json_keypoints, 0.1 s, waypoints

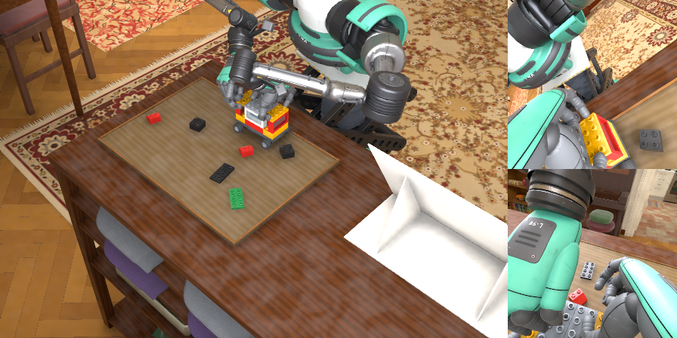R 455 147 934, -7 52 -85, 97 24 7, 23, tips 16 20 107, 16 74 108, 6 43 74, -10 40 66, -21 39 60. L 405 206 925, 0 -1 -100, 98 21 -1, 36, tips 16 -13 111, 15 -82 112, 7 -45 63, -10 -43 56, -22 -41 51. Base. Camera 1164 1217 1969, -40 -59 -70, -82 57 -1
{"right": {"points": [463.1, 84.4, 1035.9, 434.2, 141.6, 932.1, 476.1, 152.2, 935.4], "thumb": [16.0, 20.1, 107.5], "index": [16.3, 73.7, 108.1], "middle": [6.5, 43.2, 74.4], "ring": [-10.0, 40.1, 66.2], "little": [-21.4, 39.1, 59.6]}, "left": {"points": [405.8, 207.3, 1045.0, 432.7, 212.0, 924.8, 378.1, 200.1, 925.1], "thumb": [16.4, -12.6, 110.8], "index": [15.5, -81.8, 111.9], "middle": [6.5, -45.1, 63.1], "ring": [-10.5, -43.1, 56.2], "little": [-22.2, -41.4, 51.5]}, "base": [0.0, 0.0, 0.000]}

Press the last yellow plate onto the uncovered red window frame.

{"right": {"points": [466.7, 82.7, 1046.6, 438.5, 138.9, 942.2, 480.0, 149.2, 945.3], "thumb": [16.0, 20.1, 106.5], "index": [16.1, 73.8, 108.1], "middle": [6.5, 43.0, 73.8], "ring": [-9.9, 40.1, 65.4], "little": [-21.1, 39.0, 60.2]}, "left": {"points": [405.5, 206.7, 1045.0, 432.8, 212.0, 924.9, 377.9, 200.0, 925.0], "thumb": [16.6, -12.5, 111.8], "index": [15.7, -81.6, 112.7], "middle": [6.5, -45.1, 63.0], "ring": [-10.7, -43.3, 55.9], "little": [-21.6, -41.3, 52.2]}, "base": [0.0, 0.3, 0.001]}
